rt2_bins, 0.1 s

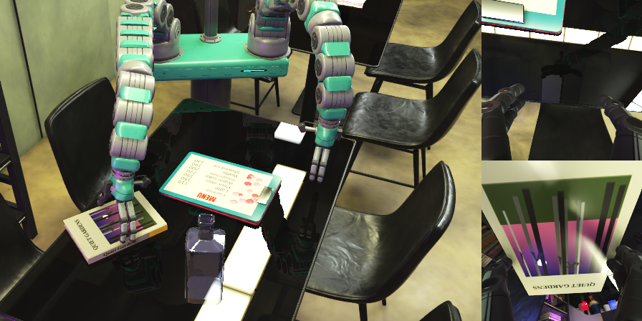R 867 -383 28, 12 -23 -97, 90 44 1, 126, tips 0 -83 140, 12 85 140, -12 77 144. L 762 222 92, 0 0 -100, -89 46 0, 113, tips 0 66 145, 12 -64 147, -12 -65 147. Camera 1934 -290 1065, -77 18 -62, 18 98 6

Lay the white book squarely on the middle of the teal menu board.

0 129 128 131 128 127 128 73 128 130 128 128 127 129 128 125 129 128 128 128 128 128 128 25 128 128 128 128 128 128 128 128 128
